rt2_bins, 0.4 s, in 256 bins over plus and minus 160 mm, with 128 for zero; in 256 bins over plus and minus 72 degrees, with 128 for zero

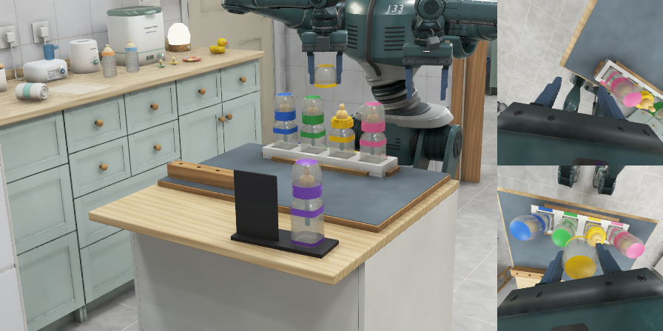R 379 -11 1045, -1 0 -100, -39 92 1, 57. L 358 252 1024, 1 0 -100, 29 -96 0, 68. Base. Camera 2009 924 1401, -77 -56 -30, -58 81 -4

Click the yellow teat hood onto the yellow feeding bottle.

0 126 159 87 128 129 115 138 128 128 128 128 128 128 98 128 128 128
